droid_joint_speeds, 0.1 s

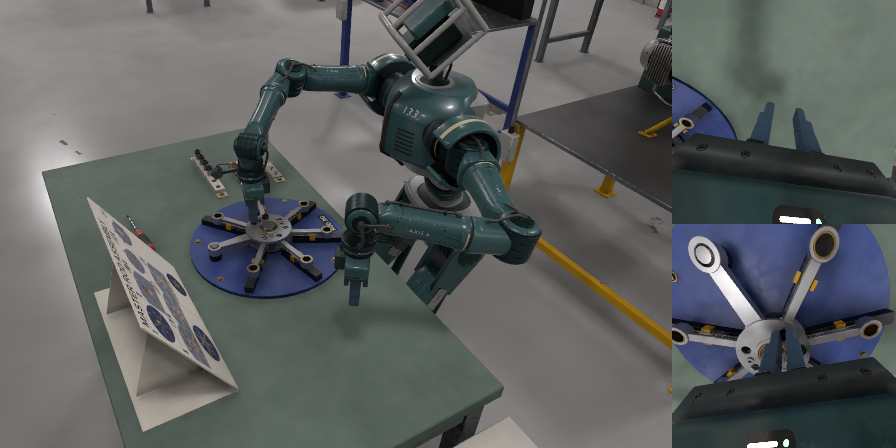R joints 100 2 -110 64 -72 77 64, 528 23 80, 1 0 -100, -9 -100 0, 8. L joints 91 79 -82 103 92 -99 -1, 406 429 140, 0 0 -100, 42 91 0, 28. Torso joints 402. Base. Camera 765 1191 955, -30 -74 -60, -94 34 4

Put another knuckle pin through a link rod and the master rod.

[-0.02, -0.01, -0.01, -0.01, -0.01, -0.02, 0.00, 1.00, 0.00, 0.00, 0.00, 0.00, 0.00, 0.00, 0.00, 0.75, 0.000, 0.000, 0.000, 0.00]
